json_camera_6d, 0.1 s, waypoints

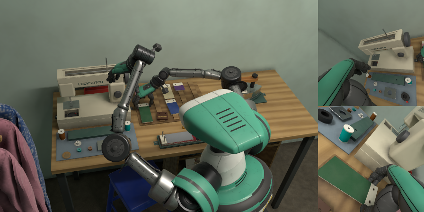R -82 -2 1761, -7 72 69, -97 10 -20, 51, tips 15 14 124, 24 80 125, 7 80 125, -9 40 59, -21 39 53. L -132 -87 1325, -4 74 67, 78 44 -45, 96, tips 15 12 123, 21 -106 124, 4 -106 125, -13 -107 122, -28 -104 102. Base. Camera 1986, 4 -74 -67
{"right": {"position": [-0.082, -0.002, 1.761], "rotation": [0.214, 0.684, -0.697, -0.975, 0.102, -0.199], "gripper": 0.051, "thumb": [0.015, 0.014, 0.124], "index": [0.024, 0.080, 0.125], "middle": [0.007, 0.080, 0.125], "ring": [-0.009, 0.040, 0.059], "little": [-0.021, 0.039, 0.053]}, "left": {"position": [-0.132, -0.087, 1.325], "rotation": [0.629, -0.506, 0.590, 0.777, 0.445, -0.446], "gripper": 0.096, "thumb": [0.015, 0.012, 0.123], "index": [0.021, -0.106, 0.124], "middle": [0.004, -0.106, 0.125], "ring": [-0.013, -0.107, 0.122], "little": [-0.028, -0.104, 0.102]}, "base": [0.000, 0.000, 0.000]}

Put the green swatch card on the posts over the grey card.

{"right": {"position": [-0.070, -0.011, 1.712], "rotation": [0.374, 0.655, -0.656, -0.925, 0.211, -0.316], "gripper": 0.036, "thumb": [0.016, 0.035, 0.120], "index": [0.023, 0.068, 0.124], "middle": [0.006, 0.068, 0.122], "ring": [-0.010, 0.041, 0.057], "little": [-0.021, 0.039, 0.052]}, "left": {"position": [-0.132, -0.087, 1.325], "rotation": [0.628, -0.505, 0.592, 0.777, 0.444, -0.446], "gripper": 0.096, "thumb": [0.015, 0.012, 0.123], "index": [0.021, -0.106, 0.124], "middle": [0.004, -0.106, 0.125], "ring": [-0.013, -0.107, 0.122], "little": [-0.028, -0.104, 0.102]}, "base": [0.000, 0.000, 0.000]}
